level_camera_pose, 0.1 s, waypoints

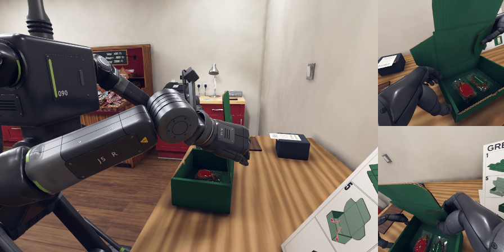R 95 174 459, 10 61 79, 99 3 -15, 4, tips 11 35 122, 20 53 124, 3 55 124, -12 59 120, -28 87 110. L 70 258 666, -10 84 -54, -94 10 34, 70, tips 16 -6 124, 23 -92 125, 4 -88 126, -12 -88 121, -27 -86 110. Base. Camera 1189, 0 25 97, 100 2 0
R524544365510561579599503485004t500500500i500500500m500500500r500500500l500500500 L517564417490584446406510534070t500500500i500500500m500500500r500500500l500500500 B500500500

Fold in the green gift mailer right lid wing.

R524544364508562578599504486003t499500499i498501500m500501500r500502500l500501500 L516569417485584448406504534064t501498500i498505501l500498499
